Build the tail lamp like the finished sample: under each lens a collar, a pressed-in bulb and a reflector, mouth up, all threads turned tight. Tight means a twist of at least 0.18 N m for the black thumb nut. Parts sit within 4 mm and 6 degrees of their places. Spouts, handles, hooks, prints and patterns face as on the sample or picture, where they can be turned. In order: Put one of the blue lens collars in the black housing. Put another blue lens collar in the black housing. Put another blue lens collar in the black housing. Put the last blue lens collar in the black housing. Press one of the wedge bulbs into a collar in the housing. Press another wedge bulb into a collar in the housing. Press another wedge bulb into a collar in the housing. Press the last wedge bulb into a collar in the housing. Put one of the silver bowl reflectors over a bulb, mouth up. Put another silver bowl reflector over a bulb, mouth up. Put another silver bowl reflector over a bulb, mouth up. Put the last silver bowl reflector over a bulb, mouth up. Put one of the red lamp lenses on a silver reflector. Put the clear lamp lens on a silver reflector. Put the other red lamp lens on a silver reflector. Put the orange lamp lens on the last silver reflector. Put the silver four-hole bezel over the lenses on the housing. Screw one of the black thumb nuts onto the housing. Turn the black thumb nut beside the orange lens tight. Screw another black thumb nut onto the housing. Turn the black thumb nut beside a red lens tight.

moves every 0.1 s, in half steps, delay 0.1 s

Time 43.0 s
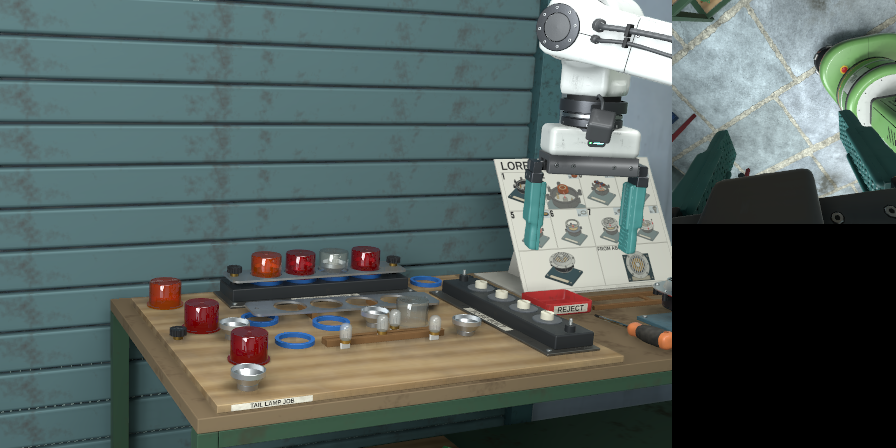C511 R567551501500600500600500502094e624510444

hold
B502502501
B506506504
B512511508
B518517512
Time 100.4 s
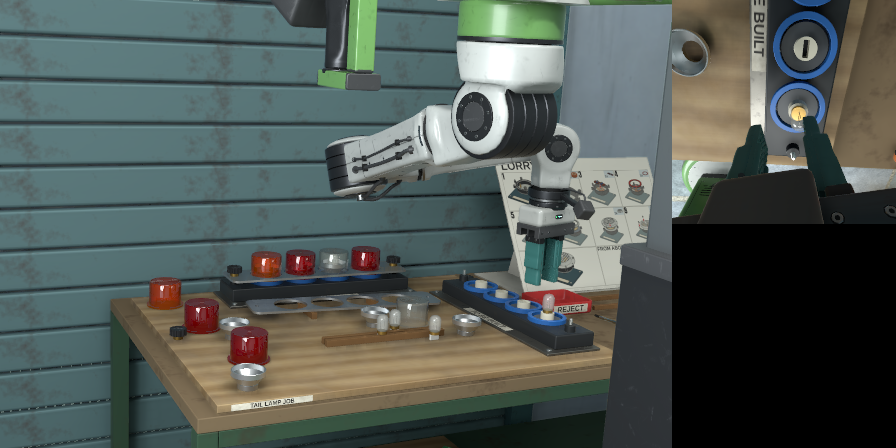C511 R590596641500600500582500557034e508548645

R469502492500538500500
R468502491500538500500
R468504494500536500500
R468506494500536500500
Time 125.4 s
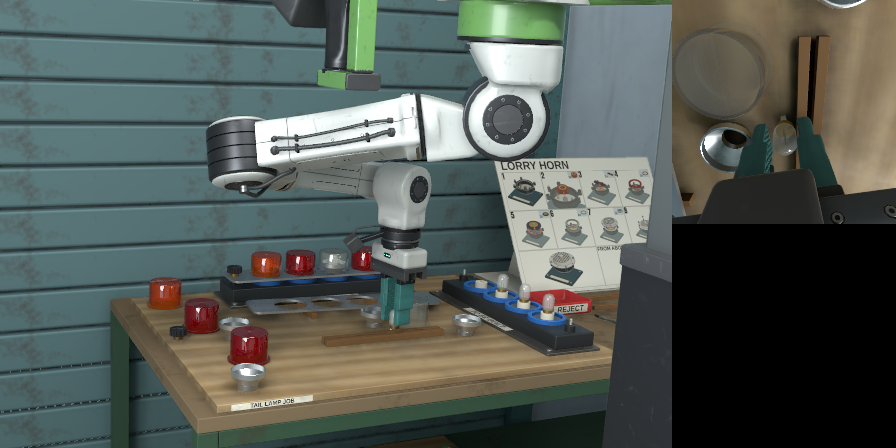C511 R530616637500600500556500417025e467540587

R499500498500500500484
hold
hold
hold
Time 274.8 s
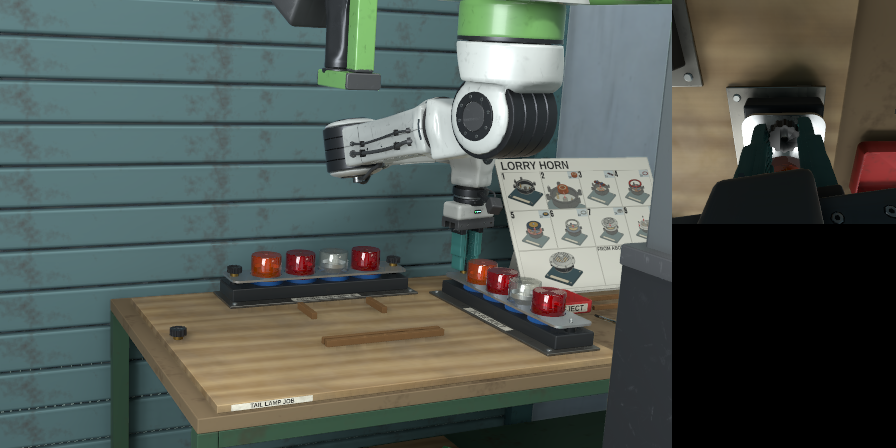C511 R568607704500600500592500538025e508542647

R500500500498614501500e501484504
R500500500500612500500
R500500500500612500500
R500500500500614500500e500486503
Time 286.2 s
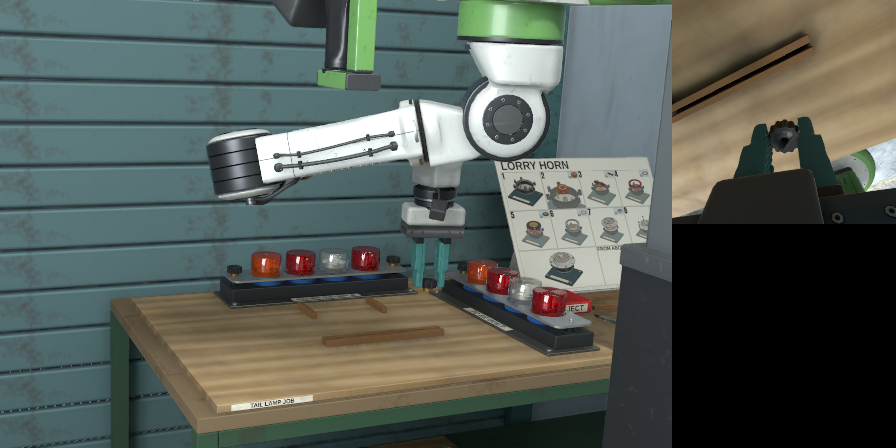C511 R547595624500600500598500521025e470543596

R610498507500462500500e570506665
R609498506500462500500e588498657
R612498506500462497500e602504640
R612498506502462499500e616500629
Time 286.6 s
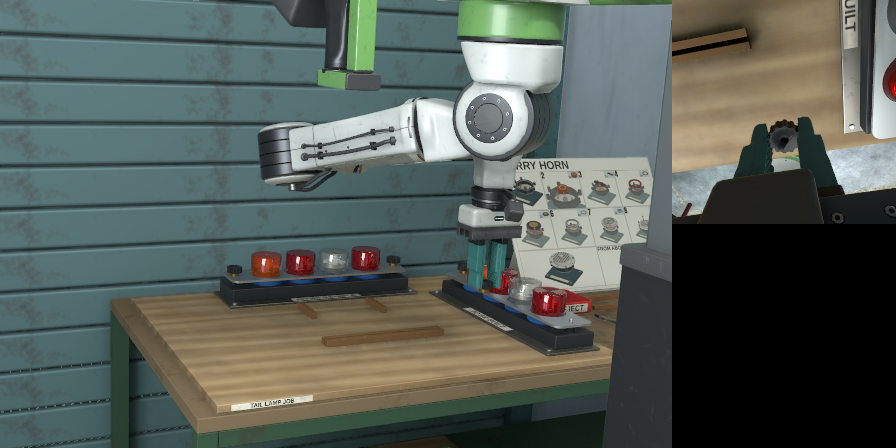C511 R570595625500600500588500547025e489544630

R610498507500462500500e622496614
R607498507500464500500e623504591
R600502505500466497500e612518564
R586506504500470497500
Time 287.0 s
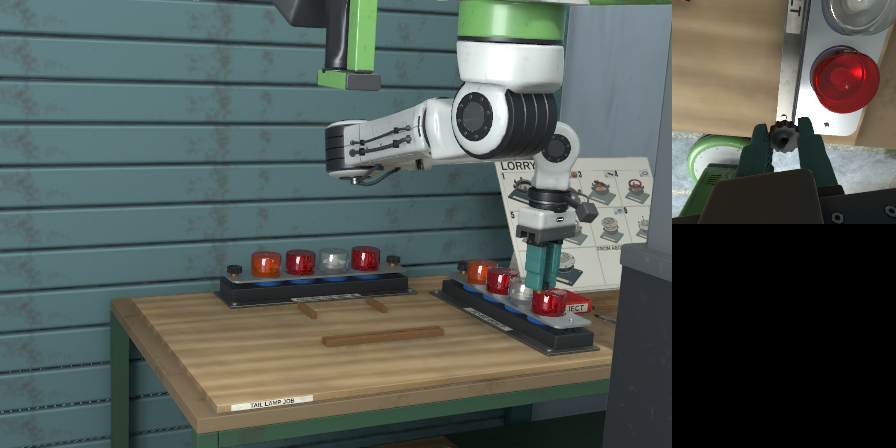C511 R593595627500600500572500569025e515545650

R559512504502480499500
R534514502500490500500
R514510501500496500500
hold
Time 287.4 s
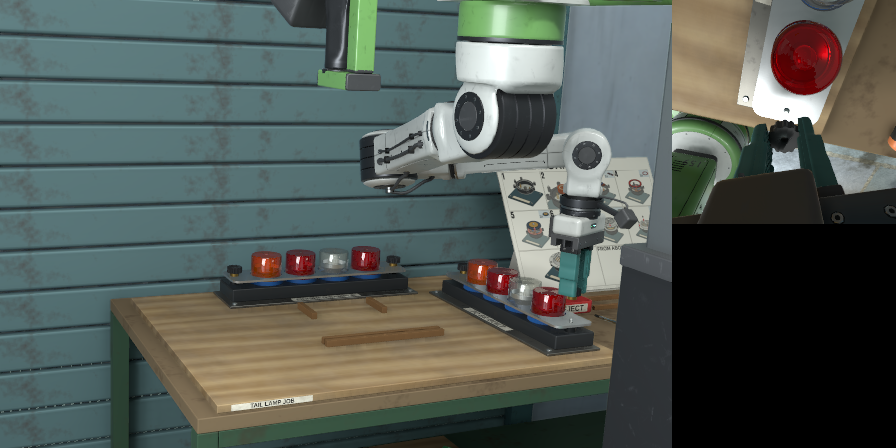C511 R602597627500600500565500576025e525548653

hold
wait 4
R498498501
hold
hold
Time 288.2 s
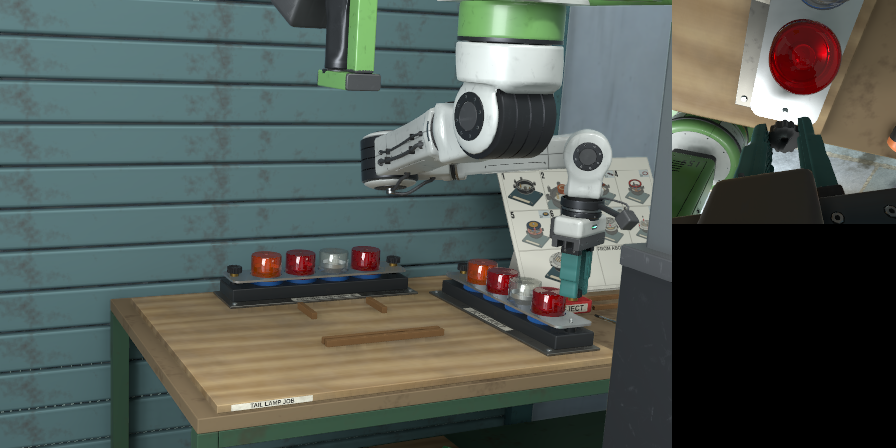C511 R602597627500600500565500576025e524548653

hold
R502510499
R502522499
R500532500
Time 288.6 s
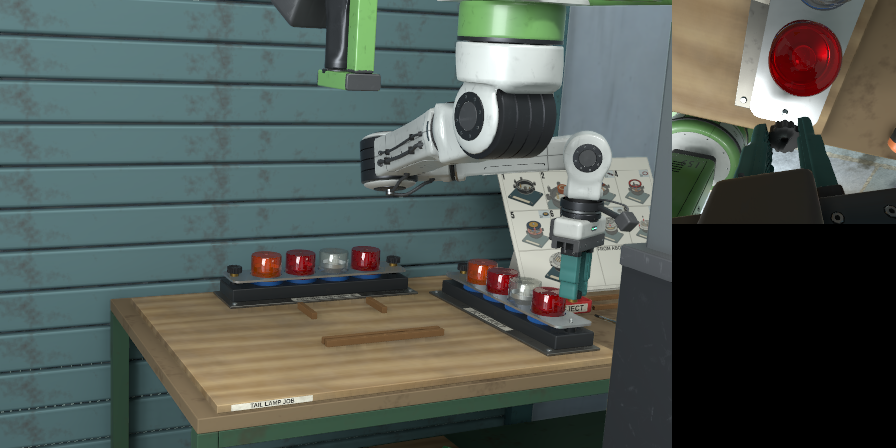C511 R602600627500600500565500576025e524549653

R501536502
R500530500
R500518500500504500500e497502497
R500508500500534500500e498482507
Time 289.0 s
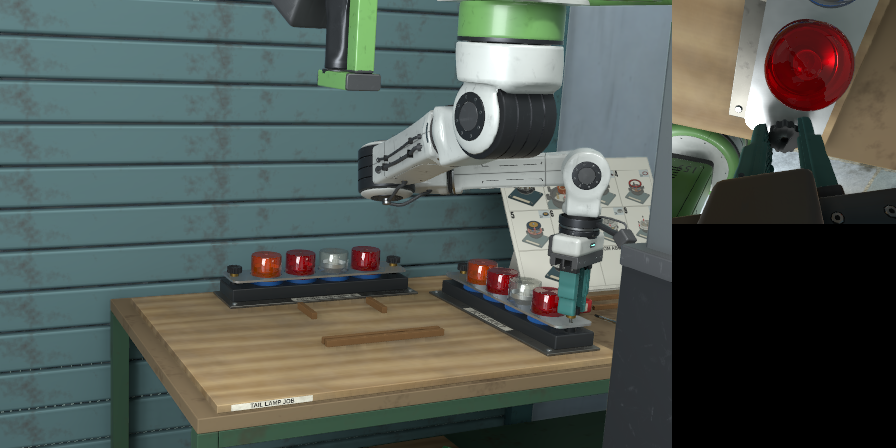C511 R602606627500600500566500575026e523552651

R500502500500568500500e503468513
R500500500500594500500
R500500500500608500500e506456516
R500500500500612500500
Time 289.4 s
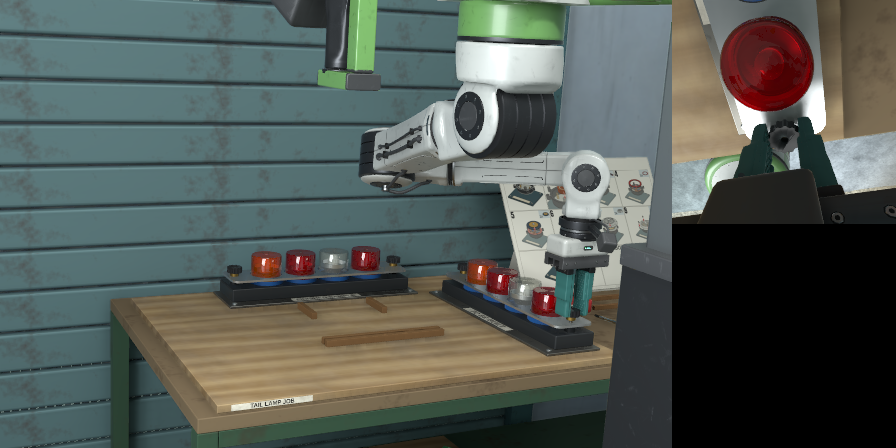C511 R602606627500600500599500512025e524545654

R500502500500612500500e508454515
R500500500500612500500
R500500500500614500500e511456512
R500500500500614500500
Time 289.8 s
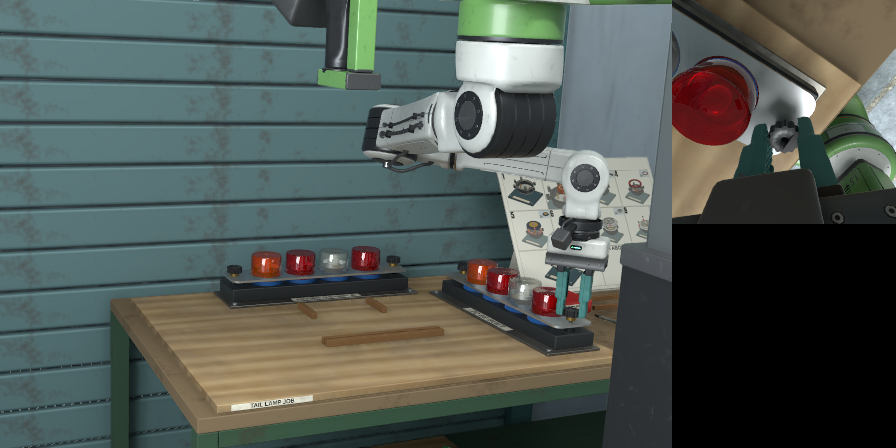C511 R602606627500600500582500443025e526535657

R500500500500612500500e509458511
R500500500500612500500
R500502500500614500500e512462508
R500500500500614500500
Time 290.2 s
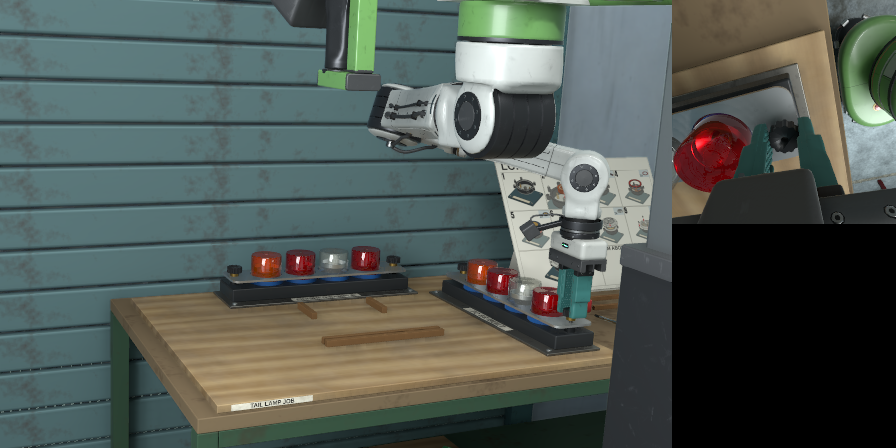C511 R602606627500600500512500401025e529527659

R500500500500612500500e511464506
R500500500500612500500
R499500498500614500500e517468504
R499500498500614500500
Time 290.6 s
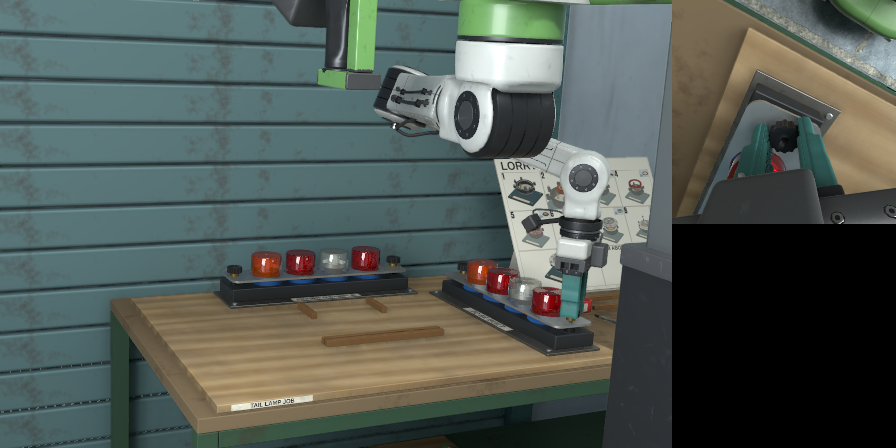C511 R602606627500600500435500424025e532520660

R499500498500612500500e515470502
R499500498500612500500
R499500498500614500500e517472501
R500500500500614500500
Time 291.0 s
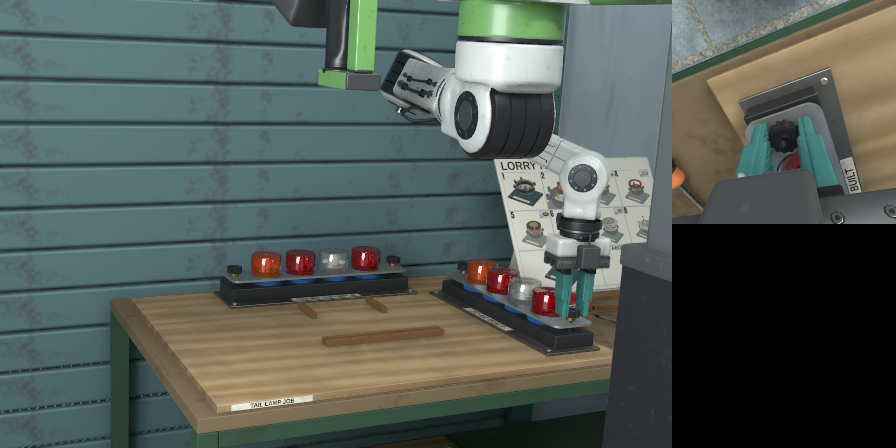C511 R602606627500600500400500497025e535513661

R500500500500612500500e517468501
R500500500500612500500
R500502500500612500500
R500500500500602500500e516478500
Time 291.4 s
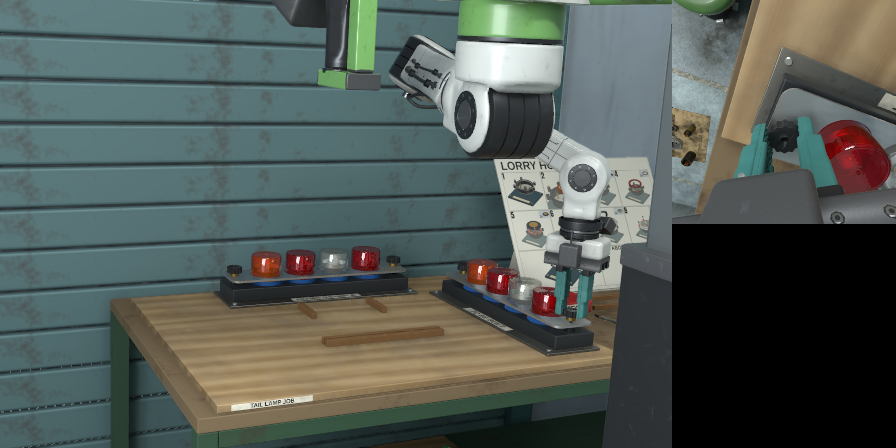C511 R602606627500600500437500578025e538508661

R500500500500584500500
R500500500500550500500
R500500500500520500500
hold
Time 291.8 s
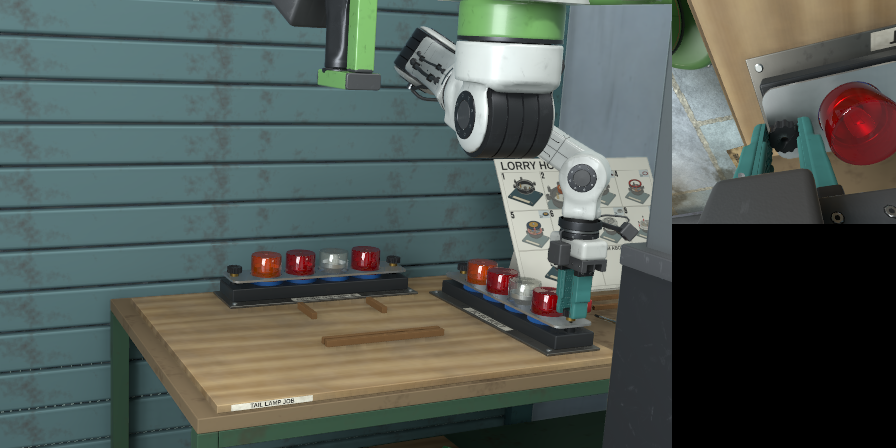C511 R602606627500600500465500594025e539505661

hold
R500500500500498500510
R500500500500500500508
R500500500500500500500
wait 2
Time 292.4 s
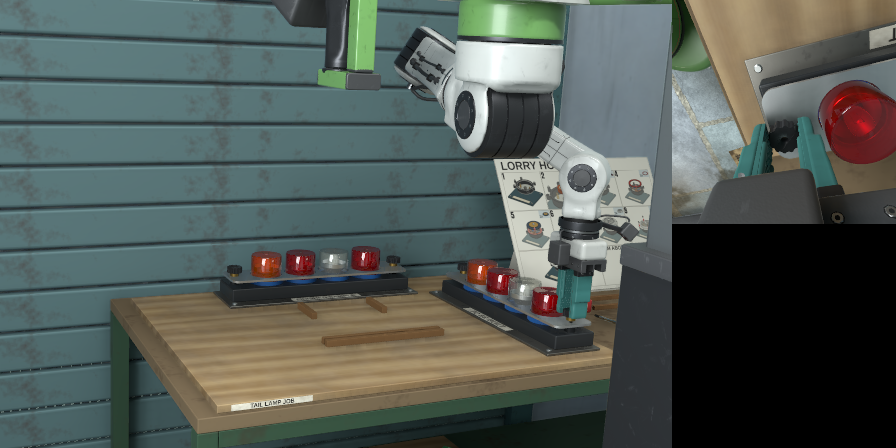C511 R602606627500600500465500594033e539505661

hold
R500500500500494500500
R500498500500458500500
R500498500500420500500e492514499
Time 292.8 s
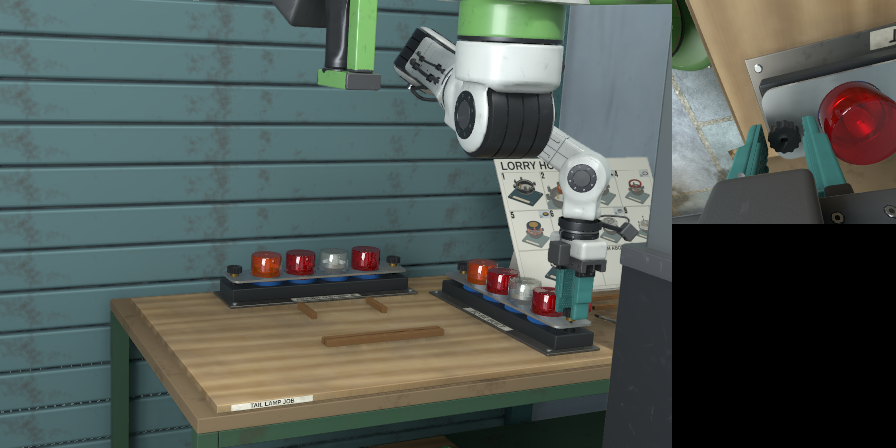C511 R602606627500600500460500591033e539506661

R500498500500398500500
R502500499500390500500e487522501
R500500500500388500500
R500500500500386500500e490526498
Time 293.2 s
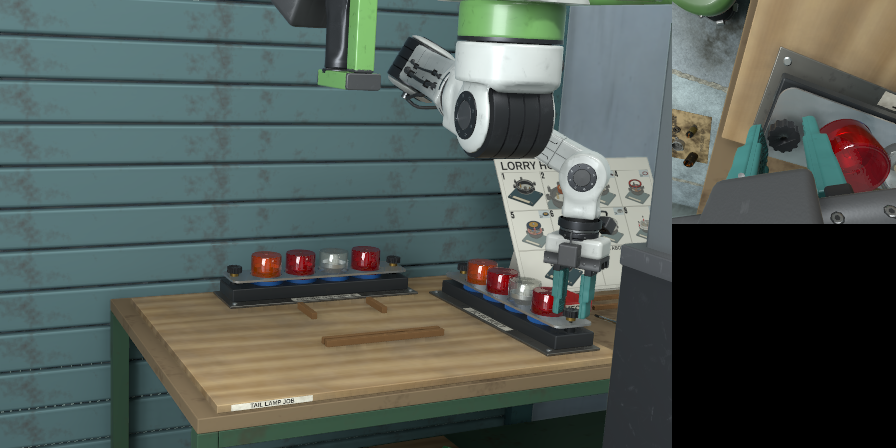C511 R602606627500600500408500539033e536511661

R499500498500386500500
R502498499500388500500e489522499
R502498499500388500500
R500500500501388502500
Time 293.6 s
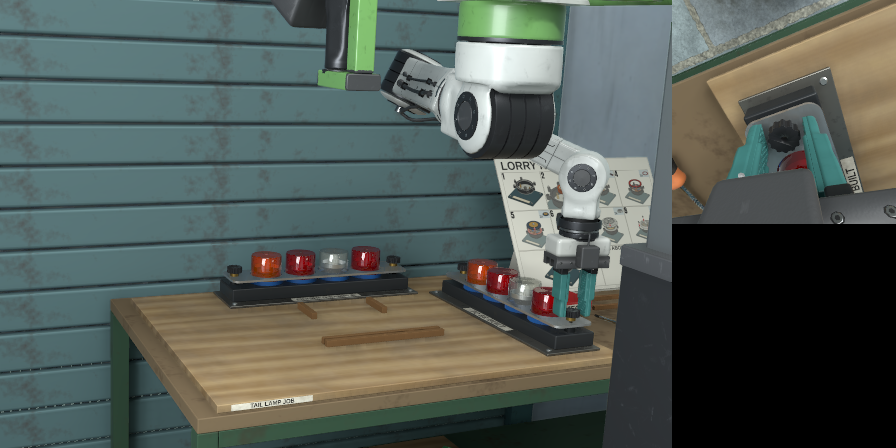C511 R602606627500600500409500458033e533516660

R500500500500386500500e486532499
R500500500500386500500
R500500500500388500500e489528496
R500500500500388500500
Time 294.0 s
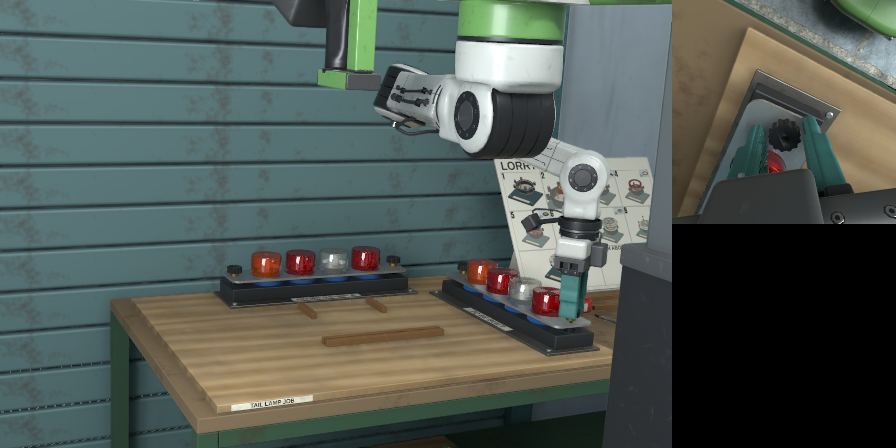C511 R602606627500600500471500404033e530523660

R500500500500388500500
R502500499500388500500e489538494
R500500497500386500500
R500498500500386500500e488534492
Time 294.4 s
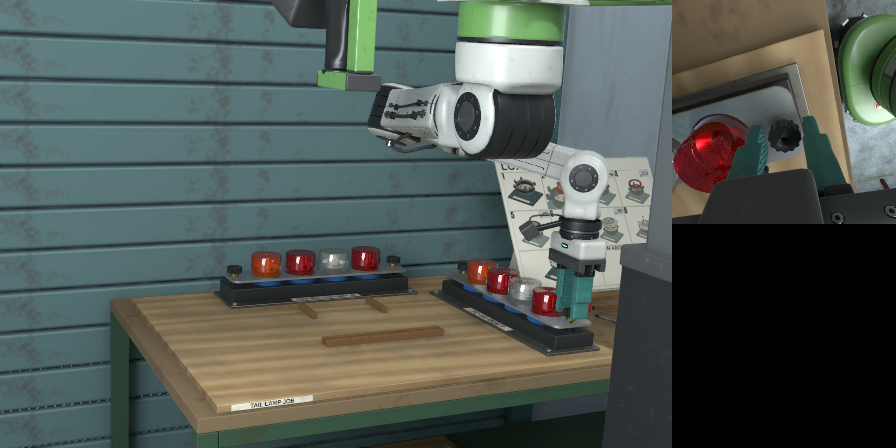C511 R602606627500600500551500414033e527532658

R498500501500388500500
R500500500500388500500e491538489
R502500499500386500500
R500500500500386500500e492540488
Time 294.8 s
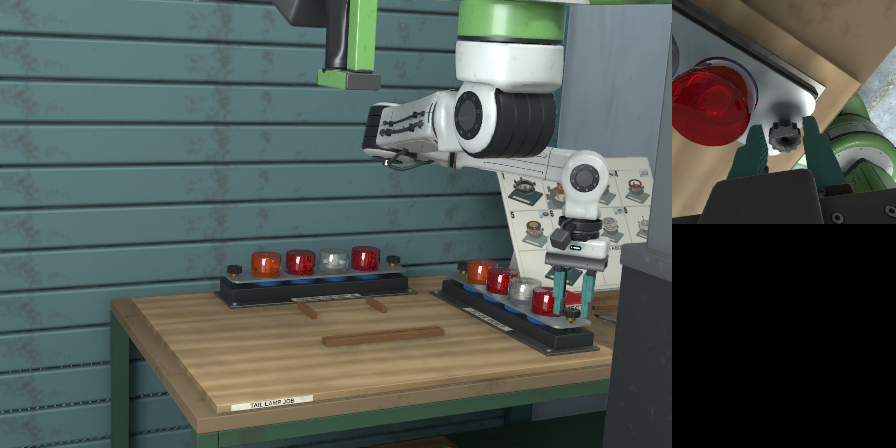C511 R602606627500600500600500490033e525540656

R500500500500388500500
R500498500500390500500
R502498499500392500500e494544484
R500500500500402500500
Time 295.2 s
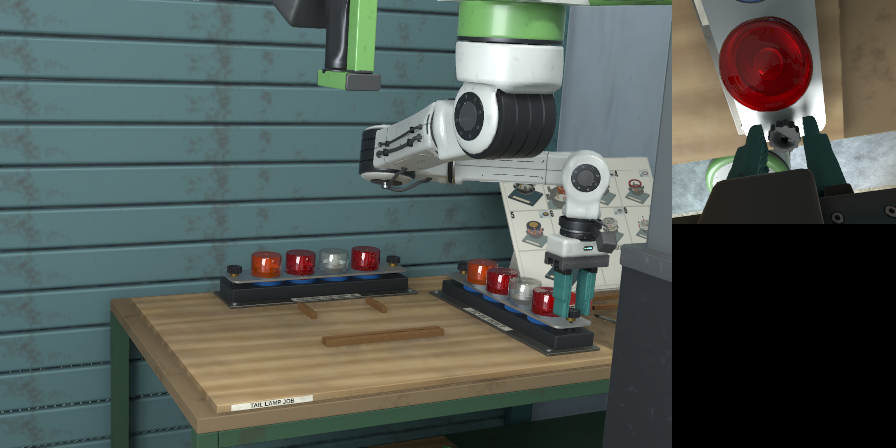C511 R602606627500600500581500558033e523550652

R500500500500440500500
R500500500500478500500
hold
R499500498500500500481
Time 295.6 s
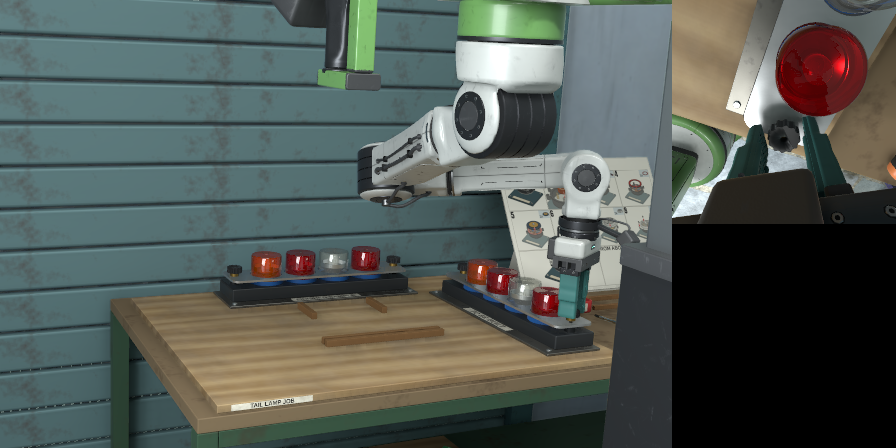C511 R602606627500600500555500584033e523553651

hold
hold
hold
hold
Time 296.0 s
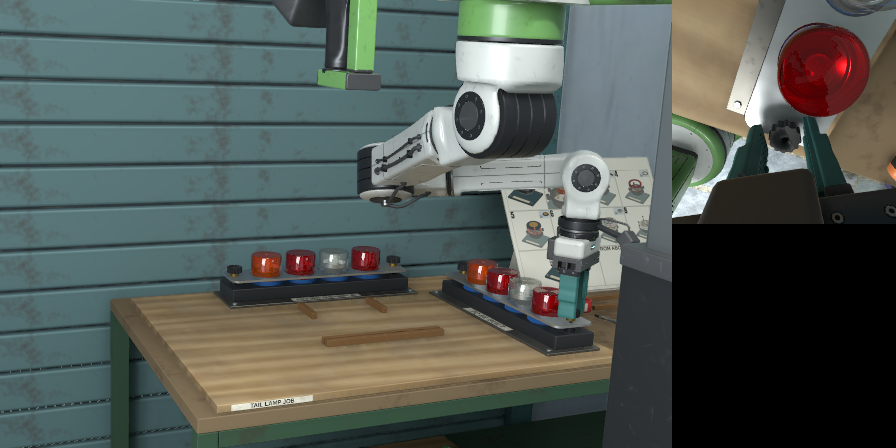C511 R602606627500600500555500584027e523553651

hold
R502500499500508500500
R502500499500542500500e504476510
R502500499500580500500
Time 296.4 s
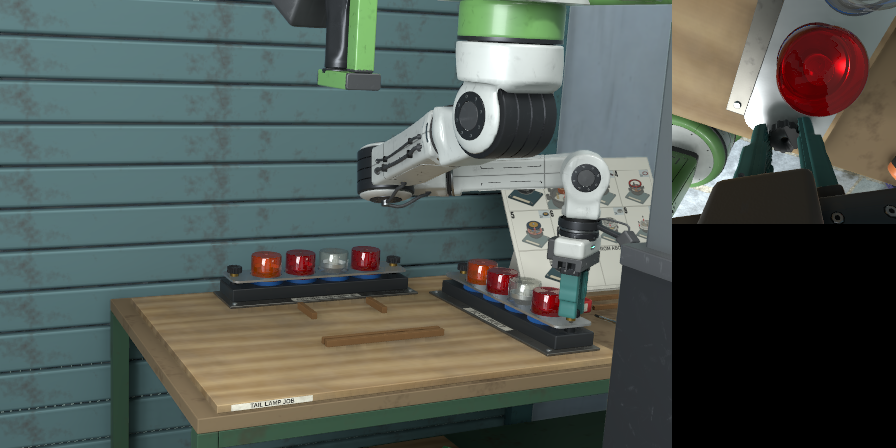C511 R602606627500600500559500580026e523551652

R502500499500602500500e506454519
R502500499500610500500
R502500499500612500500e507454517
R502500499500614500500
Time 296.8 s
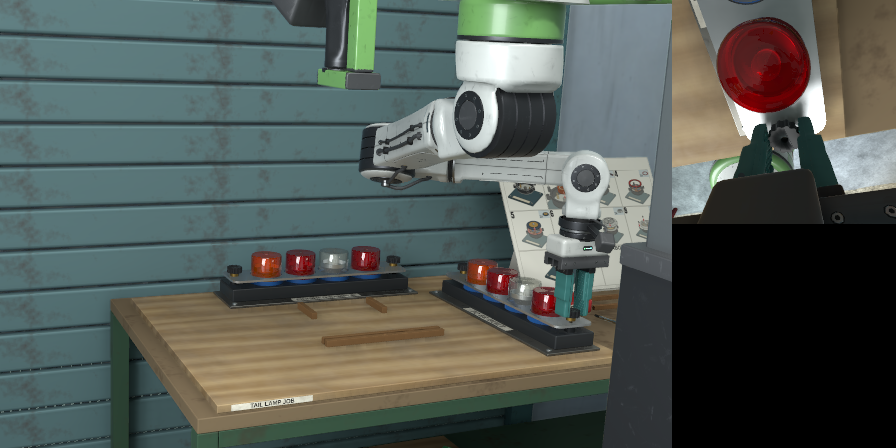C511 R602606627500600500598500518026e525542655

R499500498500614500500e509456513
R499500498500612500500
R499500498500612500500e509458511
R499500498500614500500
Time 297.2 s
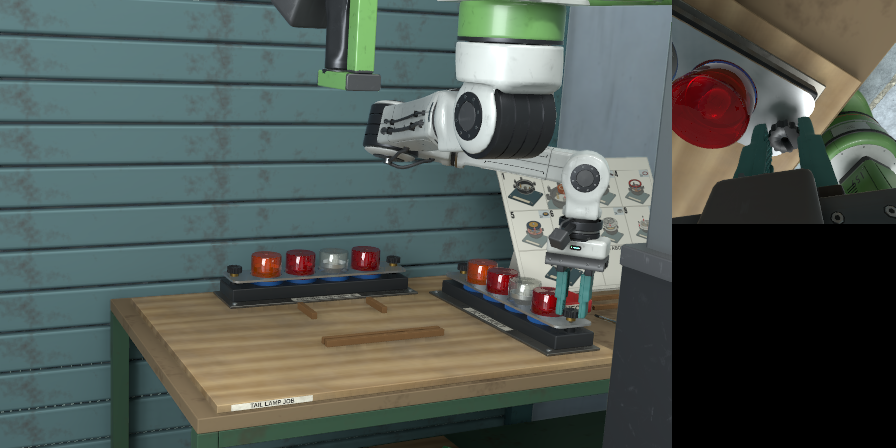C511 R602606627500600500580500440026e527533658

R499500498500614500500e512460508
R499500498500612500500
R499500498500612500500e512466505
R499500498500614500500
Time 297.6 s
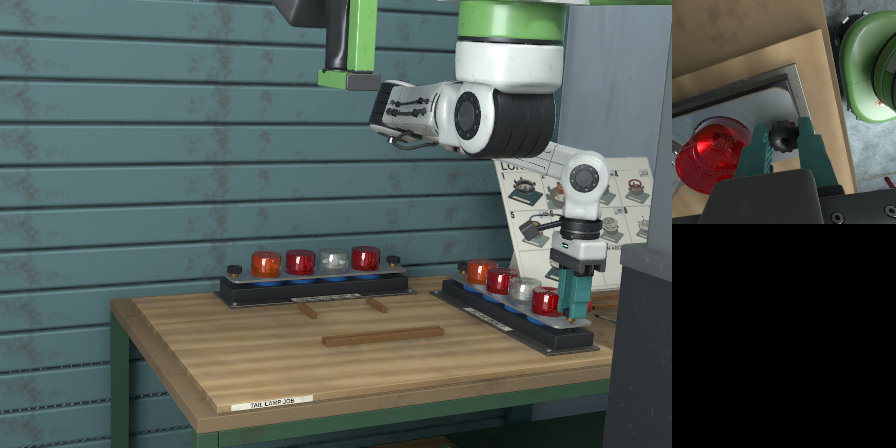C511 R602606627500600500509500400026e530525659

R499500498498614501500e514466507
R499500498498612501500
R498500501500612500500e515466502
R498500501500614500500
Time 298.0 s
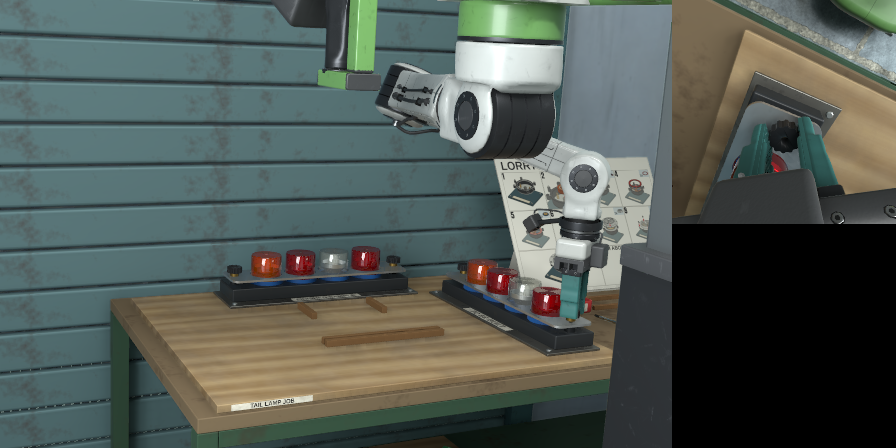C511 R602606627500600500432500427026e532518660

R498500501500614500500
R498500501500612500500e517468501
R498500501501612502500
R500500500501612502500
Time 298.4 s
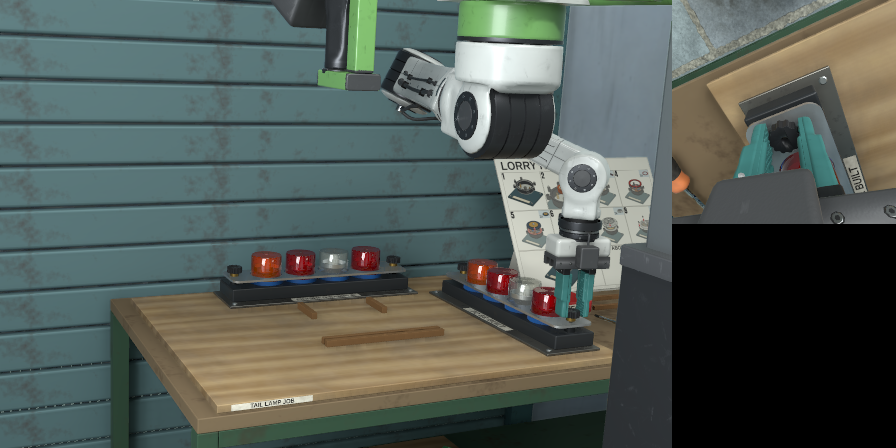C511 R602606627500600500400500501026e536511661

R500500500500612500500e514474501
R500500500500612500500
R500500500501610502500
R500500500500598500510e517482498
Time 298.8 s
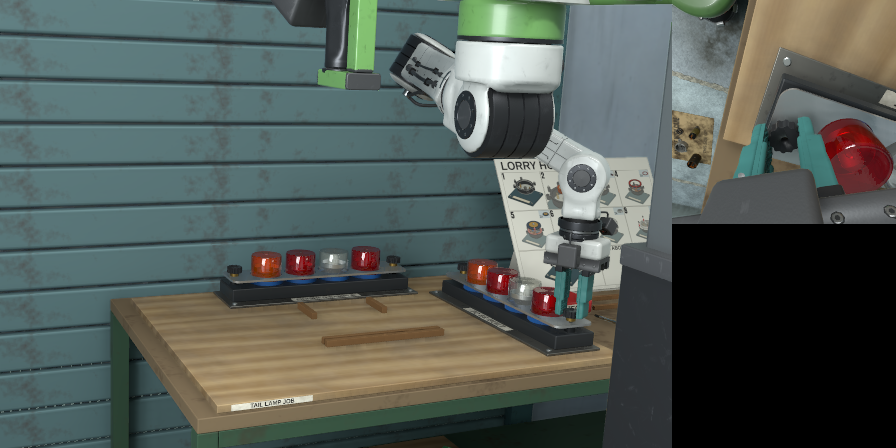C511 R602606627500600500433500574026e538507661

R500500500500560500508
R500500500500522500500
R500500500500504500500
hold
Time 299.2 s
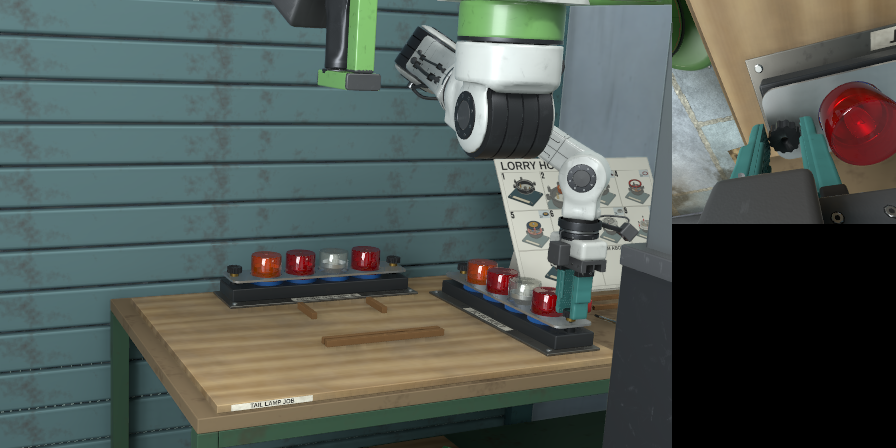C511 R602606627500600500465500593034e540505661

hold
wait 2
R500498500500458500500
R501498502500416500500e492516499
R500500500500396500500
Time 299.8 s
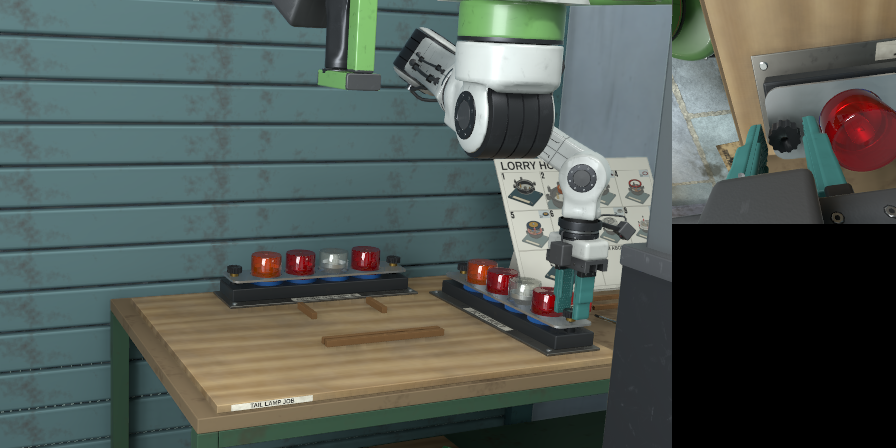C511 R602606627500600500438500579034e538507661

R500500500501390502500
R500500500500386500500e489526499
R501500502500386500500
R500500500500388500500e486524499
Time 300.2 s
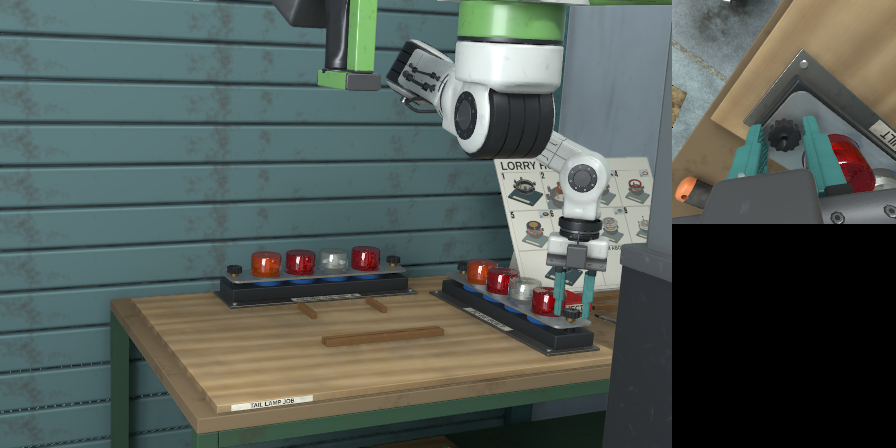C511 R602606627500600500400500498034e535512661

R500500500500388500500
R500498497500388500500e487528498
R499498498501388502500
R500500500500386500500e490526498
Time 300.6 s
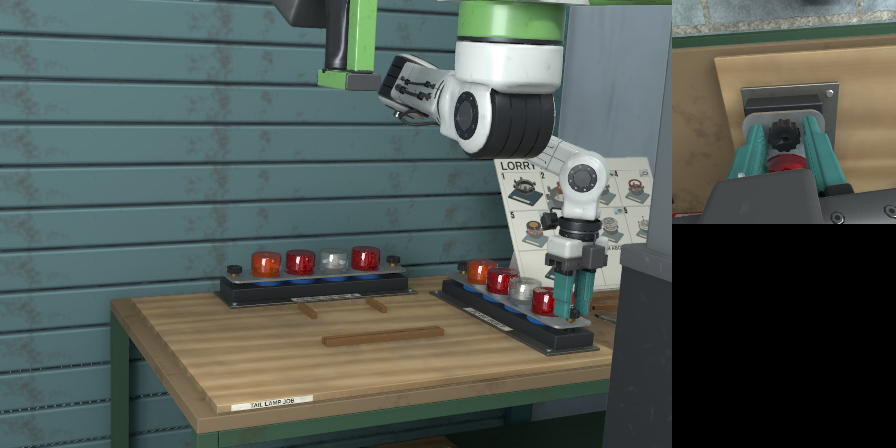C511 R602606627500600500426500432034e532518660

R500500500500386500500
R500500500500388500500
R502500499500388500500e488536495
R500500500500386500500
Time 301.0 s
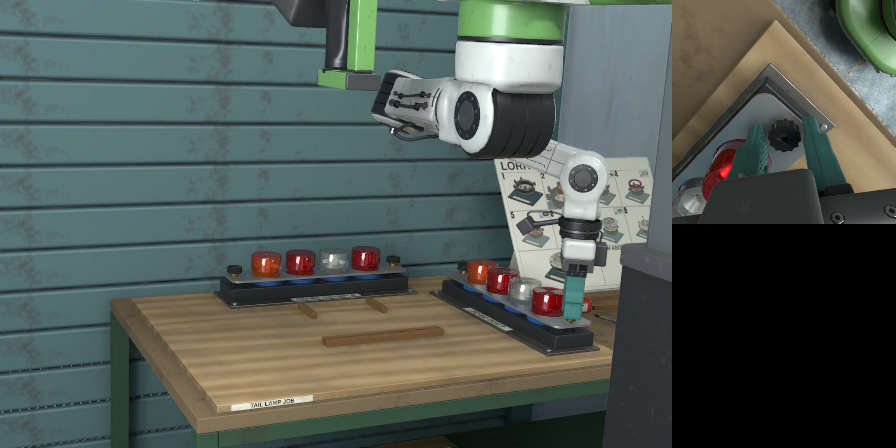C511 R602606627500600500501500400034e529525659

R500498500500386500500e489532494
R500500500500388500500
R500500500500388500500e492536491
R500500500500388500500
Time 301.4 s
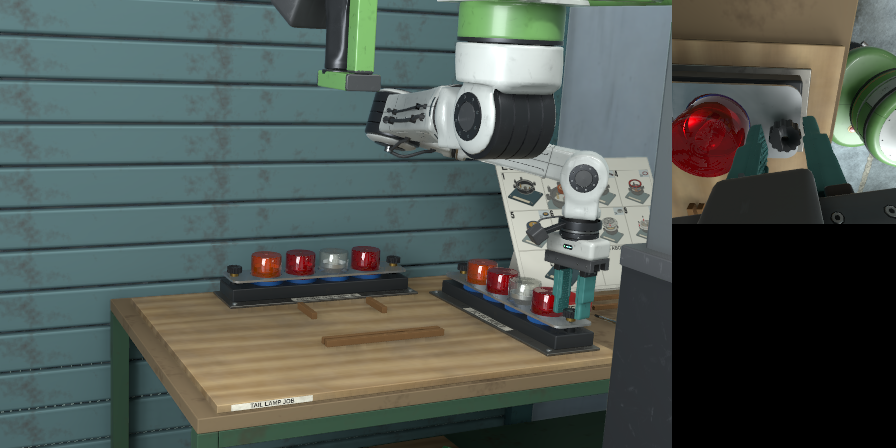C511 R602606627500600500575500434034e527533658

R502500499500388500500e491542489
R502500499500388500500
R500500500500386500500e492540488
R500500500500386500500
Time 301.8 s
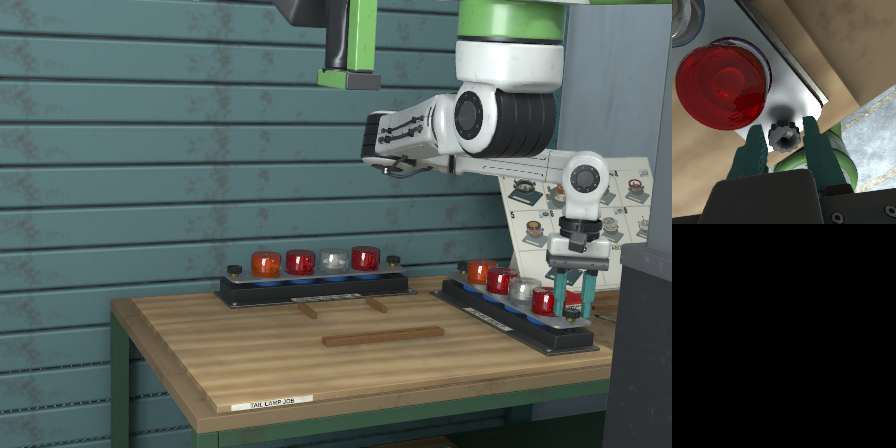C511 R602606627500600500599500511034e525542655

R500498500500388500500e492542485
R500498500500392500500
R499500498500404500500
R499500498500440500500e499524490
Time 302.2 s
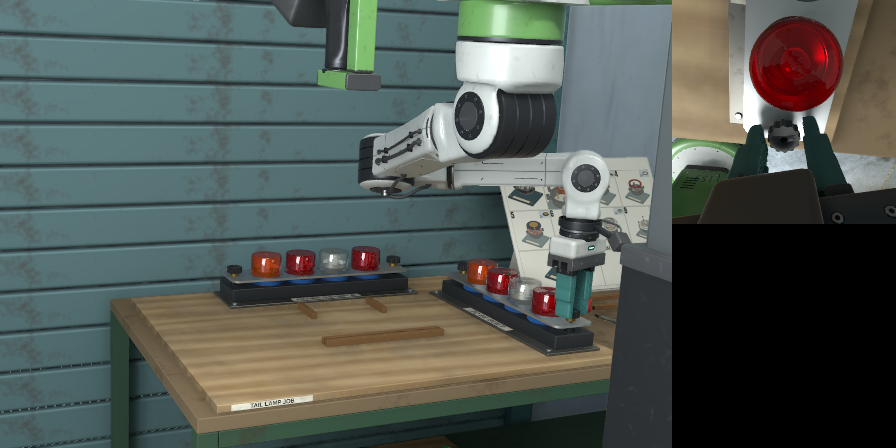C511 R602606627500600500563500578034e523552651

R500500500
R500500500500496500500
R502500499500500500481
hold
